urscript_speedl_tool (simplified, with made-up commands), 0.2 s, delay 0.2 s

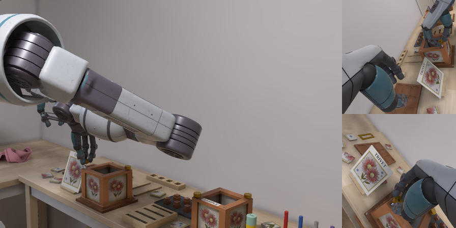R -319 480 1629, 7 100 0, 33 -2 94, 12, tips 22 42 153, 35 74 154, 9 74 154. L -492 386 1857, 17 99 -1, -98 17 8, 36, tips 22 -30 153, 34 -87 155, 9 -86 154. Base. Camera 652, 0 18 98, 100 -2 0

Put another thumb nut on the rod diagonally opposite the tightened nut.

right: speedl(in_tool([0.001, 0.000, 0.019, 0.00, 0.02, 0.01]), a=5)
right: rq_move(255)
right: set_thumb([0.000, 0.000, 0.000])
right: set_index([0.000, 0.000, 0.000])
right: set_middle([0.000, 0.000, 0.000])
left: speedl(in_tool([0.000, 0.000, 0.000, 0.00, 0.00, 0.00]), a=5)
left: rq_move(177)
left: set_thumb([0.000, 0.000, 0.000])
left: set_index([0.000, 0.000, 0.000])
left: set_middle([0.000, 0.000, 0.000])
set_base([0.000, 0.000, 0.00])
